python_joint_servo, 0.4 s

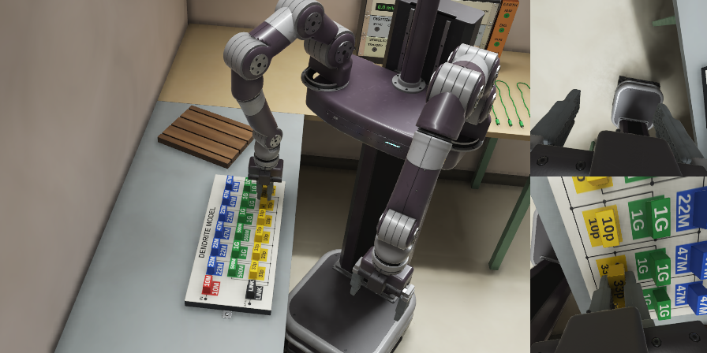R joints 15 46 54 104 0 -23 -46, 244 -239 66, -1 0 -100, 52 -86 -1, 18. L joints 7 38 25 80 0 37 -7, 503 242 246, 0 0 -100, 0 -100 0, 94. Torso joints 839. Base. Camera 1270 464 1270, -61 -42 -67, -60 80 4
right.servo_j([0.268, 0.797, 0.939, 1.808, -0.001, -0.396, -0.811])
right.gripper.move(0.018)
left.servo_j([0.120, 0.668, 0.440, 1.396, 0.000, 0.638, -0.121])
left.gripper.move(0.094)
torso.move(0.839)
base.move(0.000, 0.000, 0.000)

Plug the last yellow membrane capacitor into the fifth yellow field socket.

right.servo_j([0.269, 0.830, 0.941, 1.777, 0.000, -0.401, -0.812])
right.gripper.move(0.000)
